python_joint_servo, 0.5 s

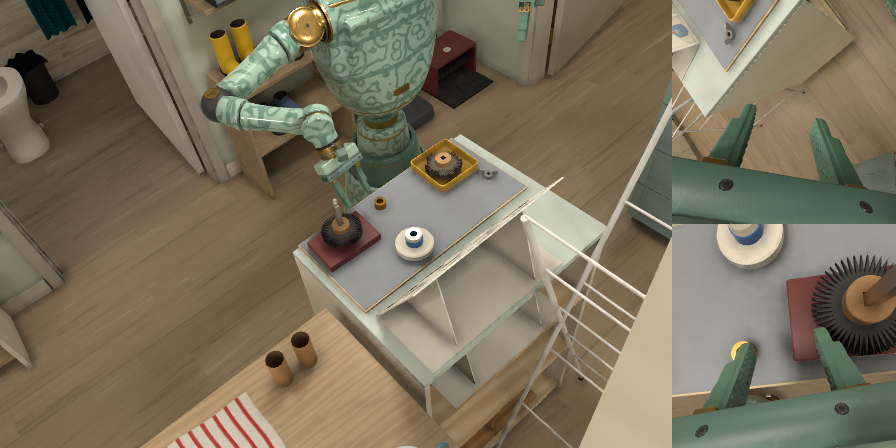R joints 44 79 -42 122 86 -76 -126, 473 -367 1005, 50 9 -86, 17 -98 0, 56. L joints 97 76 -70 133 -107 90 -107, 396 237 1145, 33 -38 -87, -56 66 -50, 52. Torso joints 352. Base. Camera 1413 -801 2113, -61 23 -76, 52 84 -15
right.servo_j([0.768, 1.375, -0.733, 2.125, 1.509, -1.334, -2.206])
right.gripper.move(0.056)
left.servo_j([1.692, 1.327, -1.216, 2.319, -1.863, 1.570, -1.875])
left.gripper.move(0.052)
torso.move(0.352)
base.move(0.000, 0.000, 0.000)

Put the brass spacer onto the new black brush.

right.servo_j([0.723, 1.177, -0.823, 2.183, 1.271, -1.429, -1.985])
left.servo_j([1.693, 1.327, -1.216, 2.321, -1.863, 1.569, -1.874])
